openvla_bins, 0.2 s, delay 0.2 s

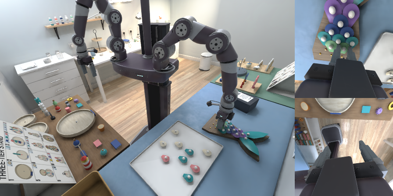R -402 -172 964, 8 81 58, -83 -27 49, 94. L 440 164 832, 8 82 57, -72 44 -53, 24. Base. Camera 1489, -8 -81 -58

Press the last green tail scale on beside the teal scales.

128 128 128 128 128 128 255 122 118 117 128 127 128 65 128 128 128
